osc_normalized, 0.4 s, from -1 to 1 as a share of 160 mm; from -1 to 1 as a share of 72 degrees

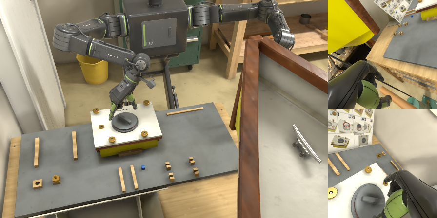R 452 -235 180, 1 0 -100, 33 -94 0, 67, tips 15 -9 124, 15 103 124, 6 44 74, -10 39 68, -21 39 62. L 476 378 192, 1 -1 -100, -80 60 -1, 22, tips 15 -21 124, 15 -73 125, 7 -43 74, -10 -40 66, -21 -39 60. Base. Camera 1373 -308 1095, -69 18 -70, 25 97 1

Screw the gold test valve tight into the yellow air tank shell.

[0.206, -0.435, 0.001, -0.002, 0.003, 0.111, 0.30, 0.001, 0.103, 0.002, 0.000, -0.118, 0.002, 0.000, 0.000, 0.000, 0.000, 0.000, 0.000, 0.000, 0.000, 0.000, -0.001, -0.001, 0.001, 0.000, 0.000, 0.000, 0.54, 0.000, 0.000, 0.000, 0.000, 0.000, 0.000, 0.000, 0.000, 0.000, 0.000, 0.000, 0.000, 0.000, 0.000, 0.000, 0.000, 0.000, 0.000]
